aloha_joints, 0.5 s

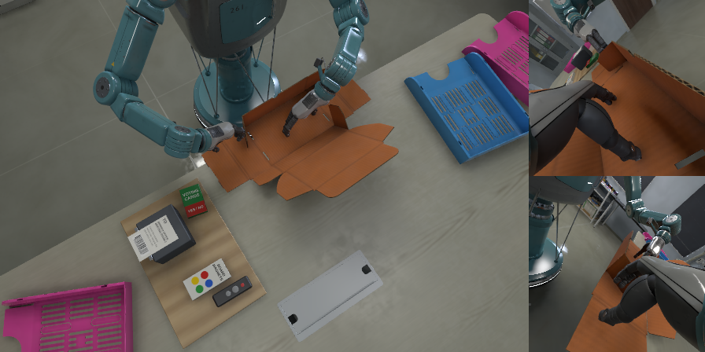R joints 39 53 -21 100 99 -86 -66, 461 -275 787, -1 12 -99, 0 99 12, 60, tips 15 9 125, 21 84 126, 5 84 125. L joints 62 11 -51 86 65 -76 -34, 519 -34 765, 2 -3 -100, -6 100 -3, 96, tips 15 10 123, 21 -106 124, 4 -107 125. Torso joints 181. Base. Camera 902 -425 1744, -28 18 -94, 55 84 0
[1.083, 0.195, -0.893, 1.500, 1.128, -1.321, -0.589, 1.00, 0.015, 0.010, 0.123, 0.021, -0.106, 0.124, 0.004, -0.107, 0.125, 0.687, 0.930, -0.362, 1.738, 1.731, -1.501, -1.148, 0.62, 0.015, 0.009, 0.125, 0.021, 0.084, 0.126, 0.005, 0.084, 0.125, 0.181, 0.000, 0.000, 0.000]

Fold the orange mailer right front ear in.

[1.085, 0.186, -0.908, 1.476, 1.125, -1.333, -0.597, 0.90, 0.015, 0.007, 0.123, 0.021, -0.106, 0.124, 0.006, -0.102, 0.127, 0.705, 0.799, -0.481, 1.920, 1.559, -1.405, -0.907, 0.63, 0.015, 0.009, 0.125, 0.021, 0.085, 0.126, 0.004, 0.085, 0.125, 0.181, 0.000, 0.000, 0.000]
